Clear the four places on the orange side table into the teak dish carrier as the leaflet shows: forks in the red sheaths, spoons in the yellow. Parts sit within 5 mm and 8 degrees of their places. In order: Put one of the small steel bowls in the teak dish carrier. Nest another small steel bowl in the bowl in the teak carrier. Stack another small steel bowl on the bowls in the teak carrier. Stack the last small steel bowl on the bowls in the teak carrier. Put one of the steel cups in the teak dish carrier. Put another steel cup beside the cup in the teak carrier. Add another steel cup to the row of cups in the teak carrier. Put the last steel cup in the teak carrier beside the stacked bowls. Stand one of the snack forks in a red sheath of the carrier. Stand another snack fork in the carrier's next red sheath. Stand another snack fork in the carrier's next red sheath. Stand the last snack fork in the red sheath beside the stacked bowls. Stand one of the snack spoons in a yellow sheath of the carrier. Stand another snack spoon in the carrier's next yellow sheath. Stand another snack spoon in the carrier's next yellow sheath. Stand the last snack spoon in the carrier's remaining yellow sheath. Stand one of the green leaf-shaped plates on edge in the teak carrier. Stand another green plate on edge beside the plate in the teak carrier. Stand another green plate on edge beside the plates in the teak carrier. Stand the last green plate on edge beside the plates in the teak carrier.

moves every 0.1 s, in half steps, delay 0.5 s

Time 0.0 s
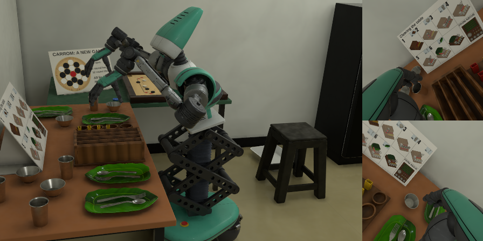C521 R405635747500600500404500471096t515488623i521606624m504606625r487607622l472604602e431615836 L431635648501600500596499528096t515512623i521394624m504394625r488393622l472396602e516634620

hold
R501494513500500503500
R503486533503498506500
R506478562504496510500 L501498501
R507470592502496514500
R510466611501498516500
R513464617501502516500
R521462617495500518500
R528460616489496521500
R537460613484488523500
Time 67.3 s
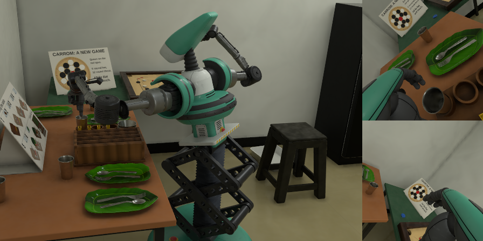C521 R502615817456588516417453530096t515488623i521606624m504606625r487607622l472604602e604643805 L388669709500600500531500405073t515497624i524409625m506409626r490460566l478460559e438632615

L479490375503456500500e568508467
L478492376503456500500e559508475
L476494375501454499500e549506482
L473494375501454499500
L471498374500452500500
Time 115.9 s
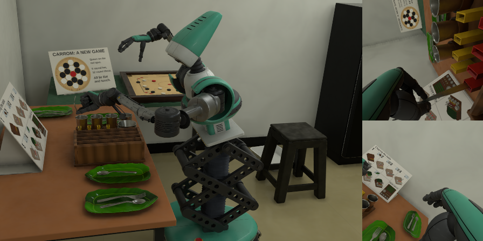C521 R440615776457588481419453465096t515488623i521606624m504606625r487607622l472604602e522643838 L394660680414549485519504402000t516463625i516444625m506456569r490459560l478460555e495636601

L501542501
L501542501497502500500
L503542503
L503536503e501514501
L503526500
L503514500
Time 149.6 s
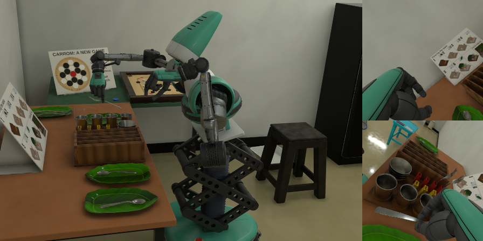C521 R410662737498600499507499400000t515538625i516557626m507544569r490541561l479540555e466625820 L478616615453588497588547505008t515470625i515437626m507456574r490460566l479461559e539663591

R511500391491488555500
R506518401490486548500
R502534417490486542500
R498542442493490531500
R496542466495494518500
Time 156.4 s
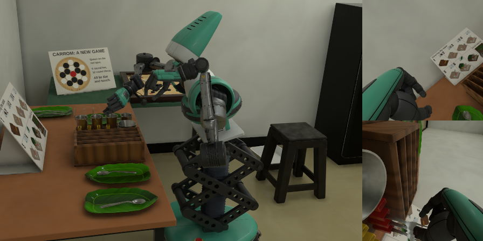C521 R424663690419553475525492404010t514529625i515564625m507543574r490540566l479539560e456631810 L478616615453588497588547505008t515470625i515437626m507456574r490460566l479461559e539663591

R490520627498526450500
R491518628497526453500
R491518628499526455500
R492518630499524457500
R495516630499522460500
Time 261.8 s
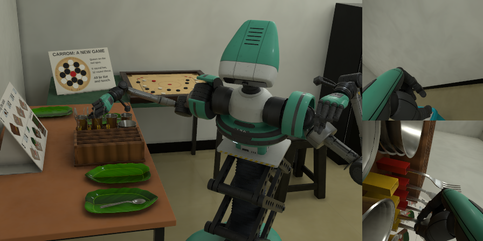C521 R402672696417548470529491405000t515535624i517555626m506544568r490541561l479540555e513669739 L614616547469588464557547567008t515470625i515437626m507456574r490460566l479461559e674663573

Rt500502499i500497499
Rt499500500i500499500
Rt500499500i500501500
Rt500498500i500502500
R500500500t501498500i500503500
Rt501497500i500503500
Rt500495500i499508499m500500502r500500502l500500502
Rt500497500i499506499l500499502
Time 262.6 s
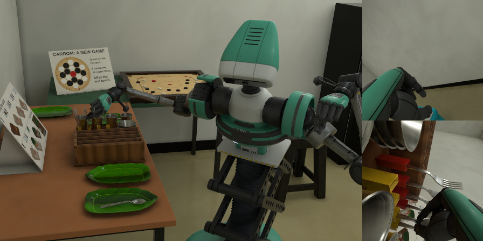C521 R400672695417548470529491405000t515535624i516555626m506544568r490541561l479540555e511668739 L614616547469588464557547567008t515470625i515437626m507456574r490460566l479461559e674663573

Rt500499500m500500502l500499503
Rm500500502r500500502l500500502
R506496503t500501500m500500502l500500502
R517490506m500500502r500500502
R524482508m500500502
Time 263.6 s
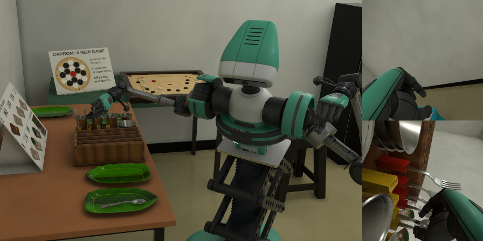C521 R402671696417548470529491405009t515530624i516564625m506544572r490541565l478539559e513668739 L614616547469588464557547567008t515470625i515437626m507456574r490460566l479461559e674663573

R507474502e505362509
R504484504500498500500e499428499
hold
R499498501
hold
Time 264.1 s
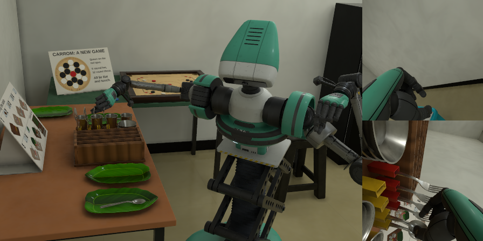C521 R407666698417547470529491405009t515530624i516564625m506543574r490541565l478539559e519647748 L614616547469588464557547567008t515470625i515437626m507456574r490460566l479461559e674663573

hold
R501476499t500498500i500501500
R503448497501496499500
R510418488502488496500e490492498
R517402474500478492500e473514498
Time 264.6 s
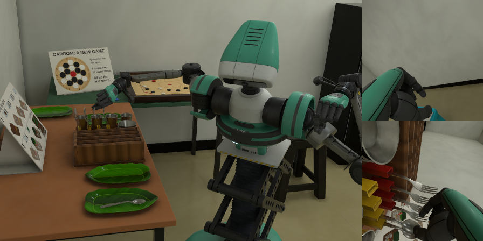C521 R408662698418548469530491405009t515530624i516564625m506543574r490541565l478539559e520628749 L614616547469588464557547567008t515470625i515437626m507456574r490460566l479461559e674663573

R529424452502462487500e454528494
R541460429505448485500e433536486
R544498415510444485500e422548477
R544522410513442485500e416552469
R545536404516442488500e422526466
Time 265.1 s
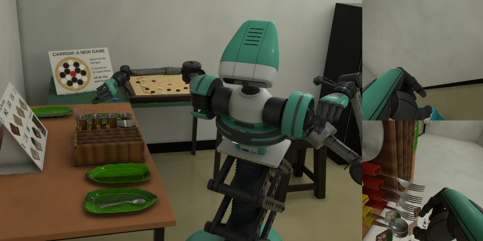C521 R409652697420549466534491406011t515529624i516565625m506544574r490541565l478539559e519626749 L614616547469588464557547567008t515470625i515437626m507456574r490460566l479461559e674663573

R546540400520442492500e424498462
R546542397523442495500
R543542397524444499500
R542542398525444501500
R543538397527446502500
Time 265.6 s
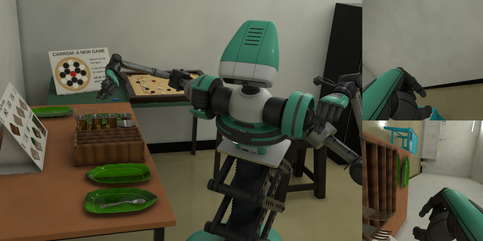C521 R420644677448561440570490429011t515528624i516565625m506544574r490541565l478539559e502637744 L614616547469588464557547567008t515470625i515437626m507456574r490460566l479461559e674663573

R543534400529448508500
R543532400529450511500
R542530401531450512500
R540526402532450514500
R537522405531452515500
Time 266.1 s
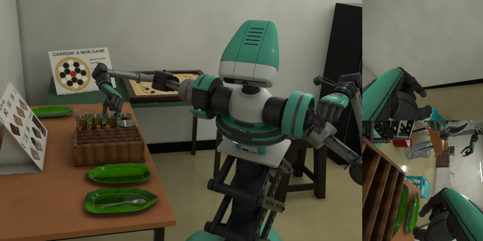C521 R434656650485576437597498474011t515528624i516565625m506544574r490541565l478539559e482634731 L614616547469588464557547567008t515470625i515437626m507456574r490460566l479461559e674663573

R536518412526456517500
R534514425523462516500
R529512435521466516500e489490403
R529512432521464516500e498478398
R533512423523460519500e508460386
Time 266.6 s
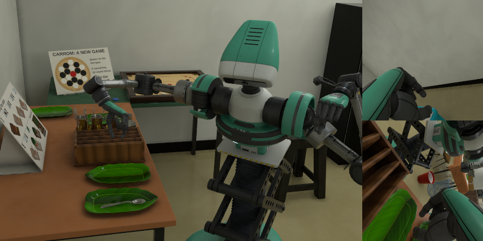C521 R446665624502591459597508524011t515528624i516565625m506544574r490541565l478539559e463633704 L614616547469588464557547567008t515470625i515437626m507456574r490460566l479461559e674663573

R536514418523454522500e523442378
R536512418523452525500e538438377
R535510421522450526500e554440379
R534512425519450526500e562456388
R531514428516448526500e566472401
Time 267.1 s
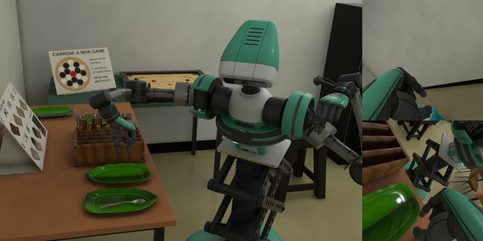C521 R455669604499598481579512560011t515528624i516565625m506544574r490541565l478539559e457631674 L614616547469588464557547567008t515470625i515437626m507456574r490460566l479461559e674663573

R529518432515448527500e565488412
R526526437512446527500e558500430
R523536446509446524500e547508448
R518556458505448523500e531516463
R514572468503450521500e522518474
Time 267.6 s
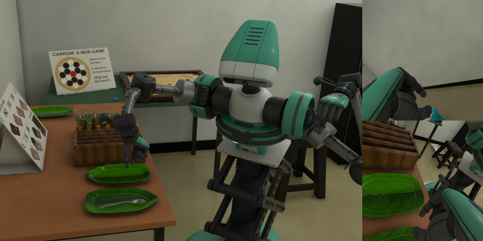C521 R463673583480598499542509590011t515528624i516565625m506544574r490541565l478539559e469616641 L614616547470588464557547567008t515470625i515437626m507456574r490460566l479461559e674663573

R508572482502462514500
R504556493498478507500
R501530501
R500510503500498500500
hold
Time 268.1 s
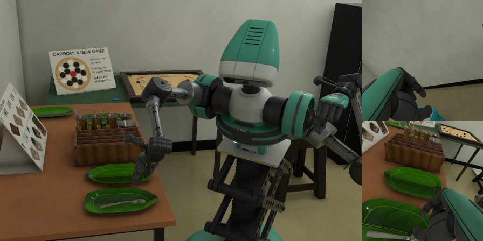C521 R468681567458591494492503600011t515528624i516565625m506544574r490541565l478539559e484616623 L614616547469588464557547567008t515470625i515437626m507456574r490460566l479461559e673663573

R503500500500500500500
hold
R500500500
R497502500
R493504498
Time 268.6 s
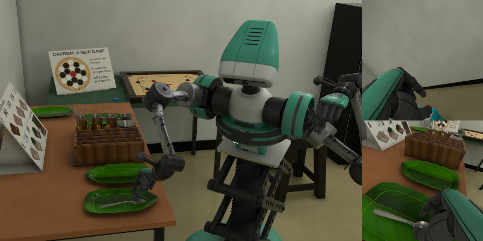C521 R469692564453587486472500596011t515528624i516565625m506544574r490541565l478539559e485620621 L614616547469588464557547567008t515470625i515437626m507456574r490460566l479461559e674663573

R492506497500498500500
R494506497
R494504497497498500500
R494504497
R496508498
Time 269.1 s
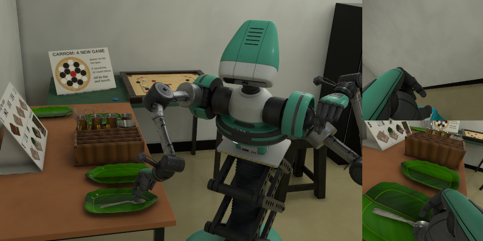C521 R469693564453587486472500596011t515528624i516565625m506544574r490541565l478539559e485620621 L614616547469588464557547567008t515470625i515437626m507456574r490460566l479461559e674663573

R499510501
R500510500
R500510500
R500512500
R500512500
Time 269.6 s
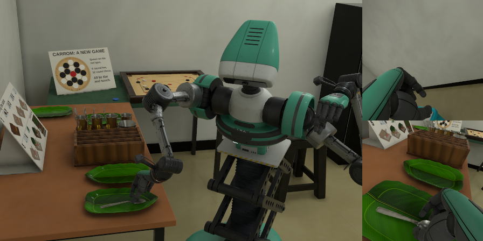C521 R467694563454587485471501596011t515528624i516565625m506544574r490541565l478539559e485621621 L614616547469588464557547567008t515470625i515437626m507456574r490460566l479461559e674663573

R500510500
R500510500
R500500500i499501500
hold
hold
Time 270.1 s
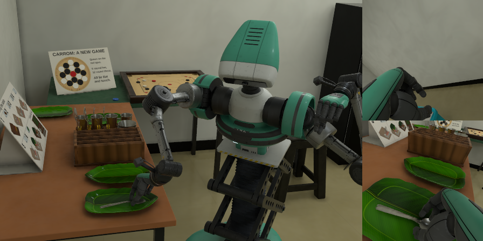C521 R467698563454587485471501596011t515528624i516565625m506544574r490541565l478539559e485623620 L614616547469588464557547567008t515470625i515437626m507456574r490460566l479461559e674663573

hold
hold
hold
R499500501t499504500i500497500
Rt500505500i501496500
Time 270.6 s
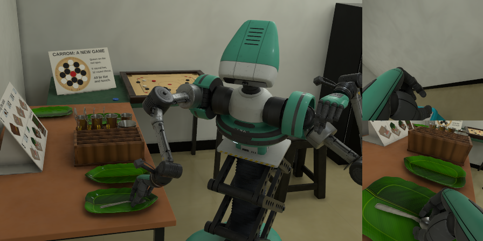C521 R467698563454587485471501596011t515528624i515565625m506544574r490541565l478539559e485624620 L614616547469588464557547567008t515470625i515437626m507456574r490460566l479461559e674663573

Rt500505500i501495500
Rt500505500i501495500
Rt499505500i500495500
Rt499505500i500495500
R501500501t499506500i500495500
Rt499502499
Rt500505498i501496498m500500499l501500499
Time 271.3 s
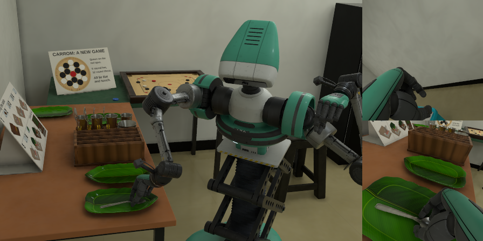C521 R467698563454587485471501596006t515532625i516562625m506544574r490541565l478539559e485624620 L614616547469588464557547567008t515470625i515437626m507456574r490460566l479461559e674663573

Ri501496498m500500497r500500498l501500498
Rt500507498i501495498r500500497l501500497
Rm500500497
Rm500500497r500500497l500501498
hold
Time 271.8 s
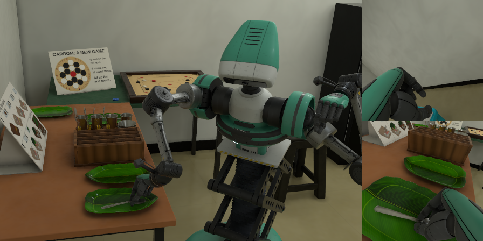C521 R467698563454587485471501596000t516536625i516557626m506544574r490541565l478539559e485624620 L614616547469588464557547567008t515470625i515437626m507456574r490460566l479461559e674663573

hold
R499488499
R499478499
R500480500
hold
R500498500501500501500
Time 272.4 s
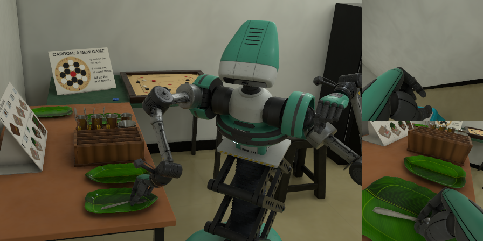C521 R467698563454587485471501596000t516537624i516556626m506544569r490541561l479540556e485624620 L614616547469588464557547567008t515470625i515437626m507456574r490460566l479461559e674663573

R500500500
R500500500500502500500
R503494500499510496500
R506484503497520491500
R514472509493532487500
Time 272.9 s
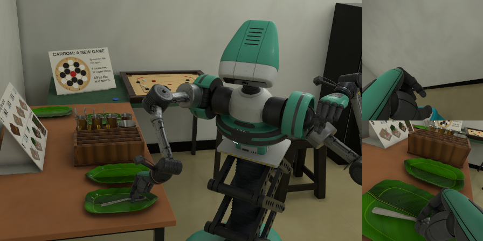C521 R467695563454587485471501596000t515537624i516556626m506544569r491541561l479540556e485622621 L614616547469588464557547567008t515470625i515437626m507456574r490460566l479461559e674663573

R519462515489542483500
R522454518488548478500e484484518
R522450521485550475500e476478527
R523446522481548474500
R522444523478548474500
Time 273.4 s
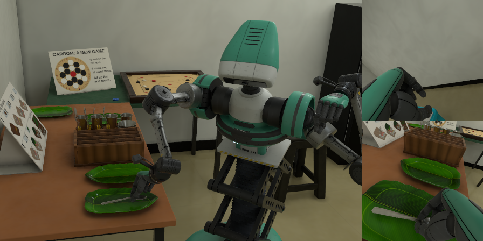C521 R468694563455588488478502598000t515537624i516556626m506544569r491541561l479540556e485623620 L614616547469588464557547567008t515470625i515437626m507456574r490460566l479461559e674663573

R520442525477546472500
R520440525476544471500
R519438526473542471500e455484580
R517434528471542469500e457486586
R517432528469542469500e458492593
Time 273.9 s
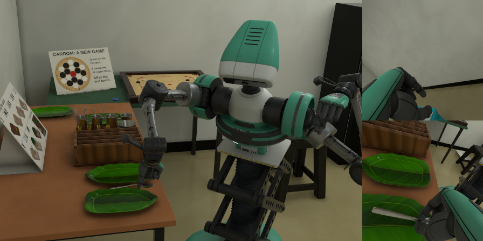C521 R474682568469595492523516596000t515537624i516557626m506544569r491541561l479540556e479619627 L614616547469588464557547567008t515470625i515437626m507456574r490460566l479461559e673663573

R516432526469540469500t502505499i501494499m500500499r499501499l500500499
R515430525467538471500
R515426525467538471500
R516424526467540471500
R513422526466540472500e492514595
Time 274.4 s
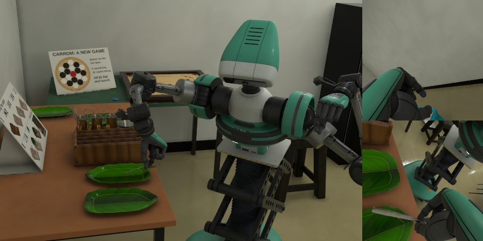C521 R481666574489597477564525572000t515537624i516557626m506544569r491541561l479540556e467614647 L614616547469588464557547567008t515470625i515437626m507456574r490460566l479461559e673663573

R512418524467540473500e499512593
R513412523468542475500
R515408522468544478500
R515404519468546480500
R515398519471548483500
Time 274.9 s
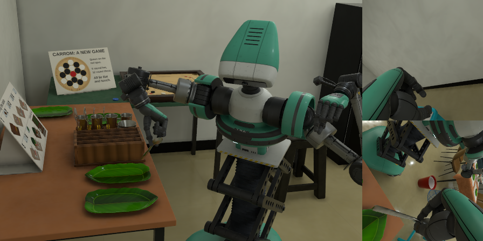C521 R486647580501587450591520536000t517537625i516556626m506544568r490541560l478540555e459617672 L614616547469588464557547567008t515470625i515437626m507456574r490460566l479461559e673663573

R514392517475548488500
R516390515479548492500
R517394512482544495500
R515418510489532497500
R510446507494520500500
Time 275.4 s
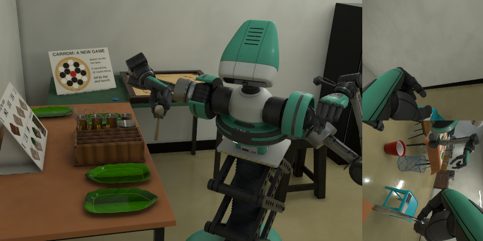C521 R489622584492568427600503492000t517537625i516556626m506544568r490541560l478540555e461621694 L614616547469588464557547567008t515470625i515437626m507456574r490460566l479461559e673663573

R504472504
hold
hold
hold
hold
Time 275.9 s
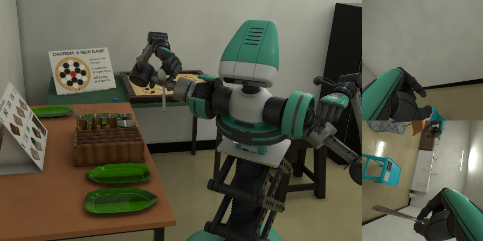C521 R492594588466556424588492454000t517537625i516556626m506544568r490541560l478540555e462617697 L614616547469588464557547567008t515470625i515437626m507456574r490460566l479461559e673663573

Rt499506499
B499496496
B498490490
B497483483
R494500505499500499500 B496476476
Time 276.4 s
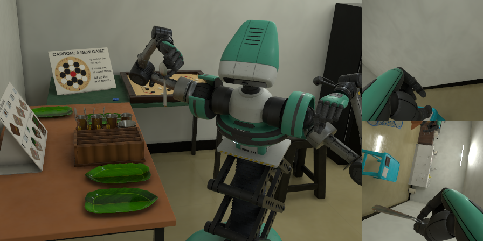C521 R492590588462555425586492450000t517537625i516556626m506544568r490541560l478540555e462615696 L614616547469588464557547567008t515470625i515437626m507456574r490460566l479461559e673663573

B495470469
B494464463
B492459457
B491454452
B490449447
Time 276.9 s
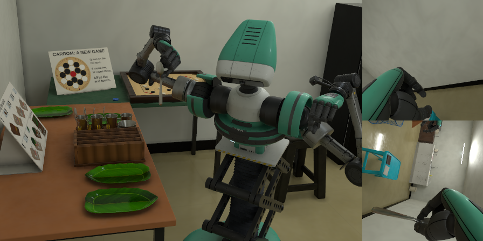C521 R488590593460555426585492448000t515537625i516556626m506544568r490541560l478540555e460615702 L608616548468588465559547566008t515470625i515437626m507456574r490460566l479461559e668663573

B489446444
B488444442
B488442440
R503498503 B488441438
Rt501506498 B488441438
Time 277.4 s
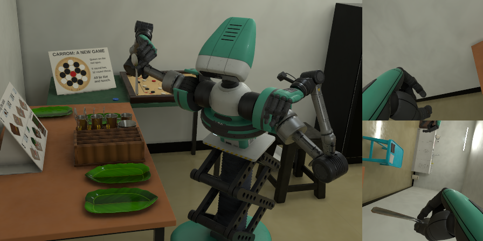C521 R462590624450555433576491436000t515537625i516556626m506544568r490541560l478540555e451615735 L574616561463588470568547556008t515470625i515437626m507456574r490460566l479461559e637663577

B488441440
B488443442
B489446444
B490450447
B491453451
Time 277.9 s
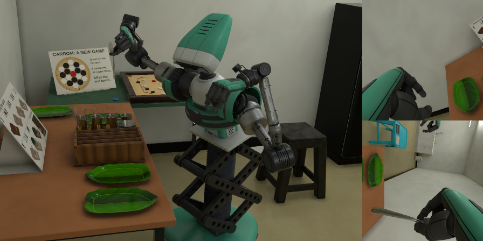C521 R433590676436555446560491421000t515537625i516556626m506544568r490541560l478540555e448615786 L529616590458588479579547540008t515470625i515437626m507456574r490460566l479461559e594663591

B492458457
B493464463
B494470468
B496476475
B497482482
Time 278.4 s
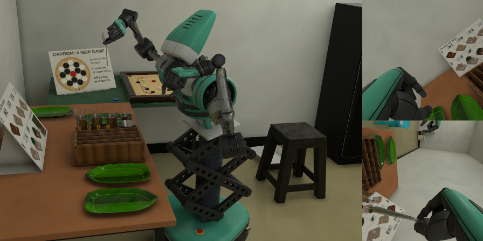C521 R417590732426554460542491410000t516537625i516556626m506544568r490541560l478540555e455615836 L491616627454588488586547521008t515470625i515437626m507456574r490460566l479461559e555663613

B498489489
hold
hold
hold
hold
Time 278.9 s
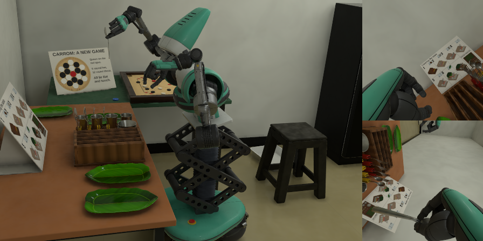C521 R413590767421554471529491405000t516537625i516556626m506544568r490541560l478540555e465615866 L473615654453588495588547510008t515470625i515437626m507456574r490460566l479461559e534663631

hold
hold
hold
R499506482
R497516465
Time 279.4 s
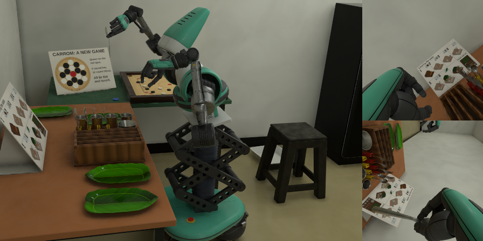C521 R413590772421555472527491404000t516537625i516556626m506544568r490541560l478540555e467615870 L471616657453588496588547508008t515470625i515437626m507456574r490460566l479461559e532663634

R495540442500502500500
R496560425
R497572415500502500500
R499576411e467484471
R499576408e462478459
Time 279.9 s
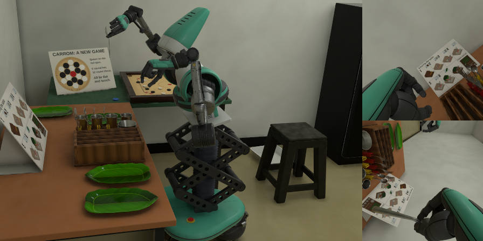C521 R413591771421554472527491404000t516537625i516556626m506544568r490541560l478540555e466615869 L471616657453588496588547508008t515470625i515437626m507456574r490460566l479461559e532663634

R499574408499500501500e457478450
R501574407e453480443
R501574407499500501500
R501574407
R499572405
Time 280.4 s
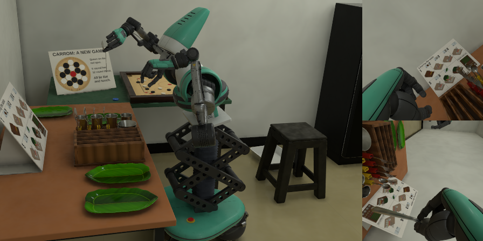C521 R412607751421555474526492404000t516537625i516556626m506544568r490541560l478540555e459611863 L471616657453588496588547508008t515470625i515437626m507456574r490460566l479461559e532663634

R498570404
R499570405
R499570411e458526411
R497568421499498501500e469532420
R496558446e479530445
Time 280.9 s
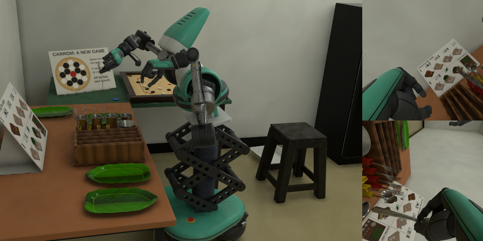C521 R412628726421555474526492404000t516537625i516556626m506544568r490541560l478540555e445607846 L471616657453588496588547508008t515470625i515437626m507456574r490460566l479461559e532663634

R498542474e487530474
R499524493e493520490
hold
hold
hold
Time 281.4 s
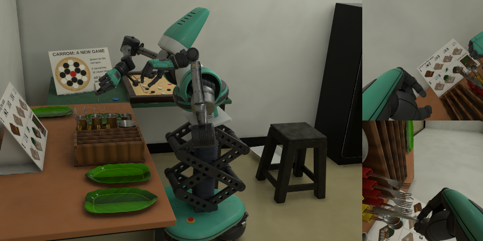C521 R412647701421555473527492404000t516537625i516556626m506544568r490541560l478540555e433612821 L471616657453588496588547508008t515470625i515437626m507456574r490460566l479461559e532663634

R500504503499500501500
R503510506500500503500
R505514509501502504500
R505514509500502506500
R503512506500500503500
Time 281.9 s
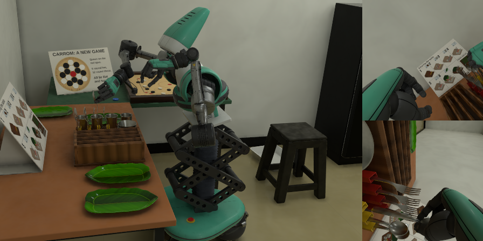C521 R412653698421554472527491404000t516537625i516556626m506544568r490541560l478540555e432616818 L471616657453588496588547508008t515470625i515437626m507456574r490460566l479461559e532663634

R500510503
R500508500
R500508500
R500506500
hold
